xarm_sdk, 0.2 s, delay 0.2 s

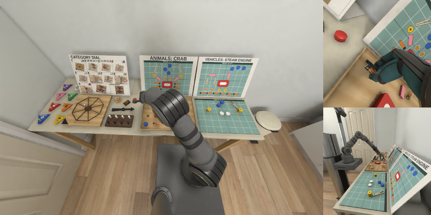R 489 275 49, 0 0 -100, 100 -7 0, 9, tips 12 27 104, 17 48 105, 3 48 105. Base. Camera 11 163 700, 56 2 -83, 4 -100 0
arm.set_servo_cartesian([489.2, 274.7, 49.4, -179.9, -0.2, 86.0])
arm.set_gripper_position(96)
arm.move_thumb(12.2, 26.7, 104.4)
arm.move_index(17.0, 48.4, 105.4)
arm.move_middle(3.2, 48.3, 105.5)
base.move(0.0, 0.0, 0.0)

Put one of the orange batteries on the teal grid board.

arm.set_servo_cartesian([474.6, 166.7, 64.6, -180.1, 0.3, 83.5])
arm.set_gripper_position(0)
arm.move_thumb(13.7, 41.8, 99.7)
arm.move_index(17.0, 39.1, 101.9)
arm.move_middle(4.2, 42.6, 102.5)
